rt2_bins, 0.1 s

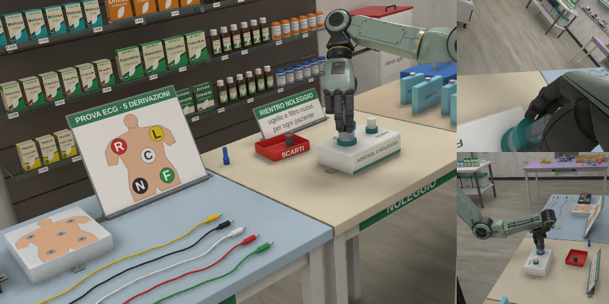R 509 221 979, 0 1 -100, -59 81 0, 42, tips 19 25 149, 31 86 150, 8 87 150, -14 52 67. Base. Camera -396 1202 1452, 77 -51 -37, -59 -80 -12

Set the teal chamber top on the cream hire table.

0 128 128 134 128 128 123 195 128 128 128 128 128 128 128 128 128 128 128 128 128 128 128
